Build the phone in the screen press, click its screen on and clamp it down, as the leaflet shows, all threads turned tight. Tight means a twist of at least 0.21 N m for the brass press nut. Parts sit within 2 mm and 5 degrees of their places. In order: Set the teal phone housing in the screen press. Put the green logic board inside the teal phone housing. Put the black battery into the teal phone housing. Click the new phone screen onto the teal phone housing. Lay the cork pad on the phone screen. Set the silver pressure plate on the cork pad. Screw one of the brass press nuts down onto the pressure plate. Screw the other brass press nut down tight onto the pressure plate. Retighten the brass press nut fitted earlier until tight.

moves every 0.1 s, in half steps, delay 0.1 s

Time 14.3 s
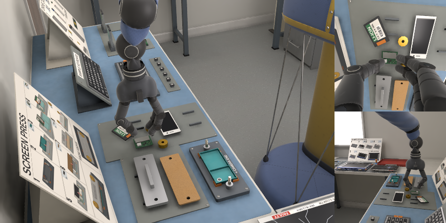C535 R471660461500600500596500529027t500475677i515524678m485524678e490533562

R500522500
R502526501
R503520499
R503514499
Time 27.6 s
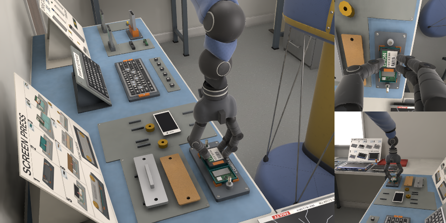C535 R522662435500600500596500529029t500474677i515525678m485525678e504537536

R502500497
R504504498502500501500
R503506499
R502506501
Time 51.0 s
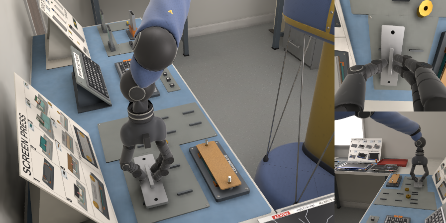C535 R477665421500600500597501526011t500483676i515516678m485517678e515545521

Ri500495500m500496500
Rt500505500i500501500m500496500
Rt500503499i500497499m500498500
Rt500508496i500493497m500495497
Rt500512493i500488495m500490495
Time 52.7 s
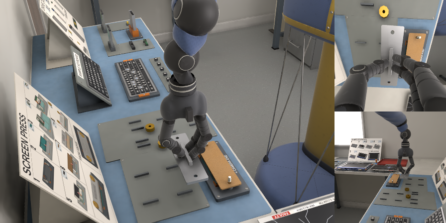C535 R508651426499600500596501527005t500487676i515514678m485514677e509530531

R575504513501498498500
R556512510501498498500
R533518508
R517514504
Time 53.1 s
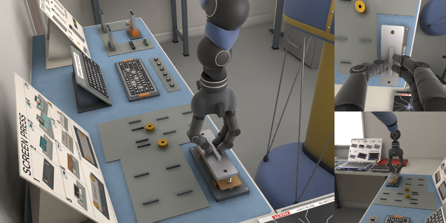C535 R522653429500600500596500529005t500487676i515514678m485514677e509530531

hold
hold
hold
R503498499
R503502499501500498500
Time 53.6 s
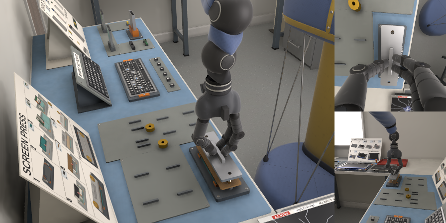C535 R523654429500600500596500529005t500487676i515514678m485514677e509531531

R503506499
R502510501
R503516502
R504520501
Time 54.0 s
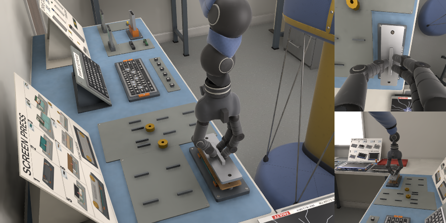C535 R523657429501600501596499529005t500487676i515514678m485514677e509534530

R503516499
R501510498
R502504501
hold
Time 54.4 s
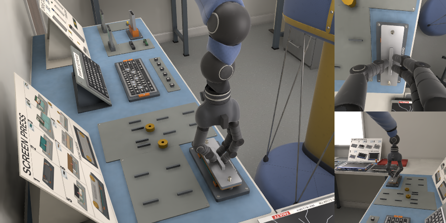C535 R523661429501600501596499529005t500487676i515514678m485514677e509536530

hold
R503498499
R503500499t500510496i500491497m500492497
Rt500503499i500497499m500497499
Rt500499500i500501500m500501500
Rt500498500i500502500m500502500
Rt500497500i500503500m500503500
Rt500497500i500503500
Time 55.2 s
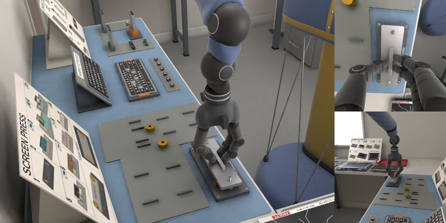C535 R523661429501600500596499529010t500484675i515517678m485517677e509536530

hold
Rt500497500
Ri500502500
R503492499
R503486499t500498501
hold
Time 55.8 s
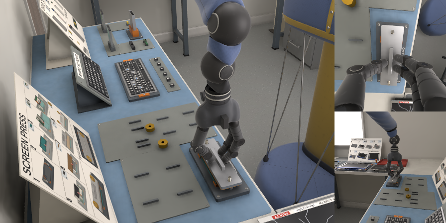C535 R523659429501600501596499529014t500481675i515519678m485517677e509535530

R502494501m500501500
hold
Rt500499500
R502496501t500495500i500505500m500506500
R501484503496496502500t500491500i500508500m500509500
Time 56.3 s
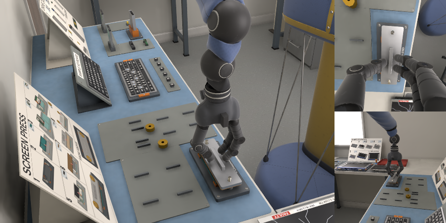C535 R523659429501600501596499529018t500479676i515520678m485519677e508535530

R493470507492492504500
R478462519485486509500
R462462532478480515500e456462574
R446478546474472521500e449464593
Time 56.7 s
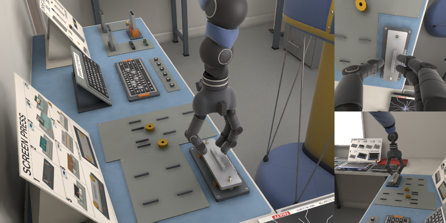C535 R518652433494599490592509538033t500472676i515527678m485527678e502528541

R434492553475466524500e445476602
R429506556487464520500e456488586
R427512553501464513500e472490561
R426516550517462504500e487494530
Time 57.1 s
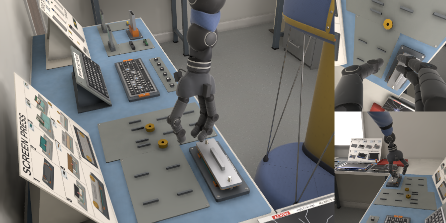C535 R502653444485596477576527559033t500471676i515527678m485527678e493522559

R429514546529464493500e501498498
R435520541532470488500e511502476
R450526532529476485500
R471526519519482489500
